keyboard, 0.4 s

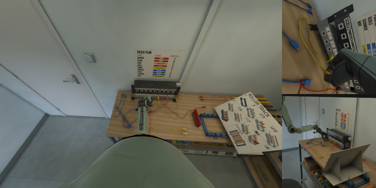R 106 862 562, 52 85 6, -12 0 99, 1, tips 19 42 149, 21 71 151, 8 54 75, -13 52 67. Base. Head 2 51. Camera 944, 0 78 63, 100 0 0

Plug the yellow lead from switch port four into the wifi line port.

> d29 r34 w5 i1 q14 j1 x1 thumb 1 5 -2 index 1 -5 -2
